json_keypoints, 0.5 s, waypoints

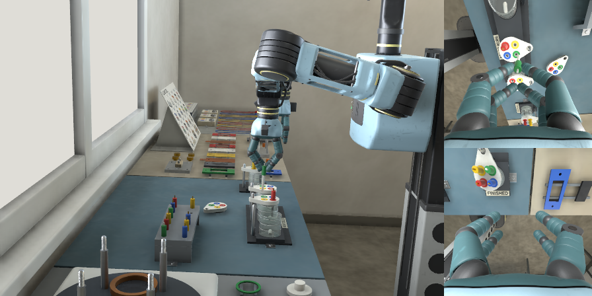R 319 -357 971, 0 0 -100, 9 -100 0, 55, tips 18 -35 131, 19 35 131, -19 36 131, -19 -35 131. L 354 7 962, 0 1 -100, 100 -6 0, 7, tips 19 11 131, 19 -12 131, -19 -7 129, -19 6 129. Base. Camera 325 1374 1313, 11 -97 -22, -99 -12 3
{"right": {"points": [319.5, -357.5, 1091.1, 316.0, -320.1, 971.1, 323.0, -394.4, 971.0], "thumb": [18.2, -35.4, 131.2], "index": [18.6, 35.4, 130.6], "middle": [-18.6, 35.7, 131.0], "ring": [-18.6, -35.3, 130.9]}, "left": {"points": [354.0, 6.3, 1082.0, 368.0, 6.5, 962.0, 340.9, 8.0, 961.9], "thumb": [18.9, 11.2, 130.9], "index": [18.6, -12.1, 131.4], "middle": [-18.6, -7.4, 128.6], "ring": [-18.6, 6.2, 128.7]}, "base": [0.0, 0.0, 0.000]}

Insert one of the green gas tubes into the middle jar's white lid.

{"right": {"points": [320.0, -356.6, 1091.3, 316.5, -319.2, 971.3, 323.5, -393.6, 971.2], "index": [18.6, 35.7, 130.7], "middle": [-18.6, 36.0, 131.0], "ring": [-18.6, -35.6, 130.9]}, "left": {"points": [353.4, 4.7, 1070.2, 361.1, 4.4, 950.0, 341.1, 5.4, 950.4], "thumb": [18.9, 5.7, 128.6], "index": [18.6, -1.6, 127.6], "middle": [-18.6, -5.5, 127.7], "ring": [-18.6, 4.2, 127.8]}}
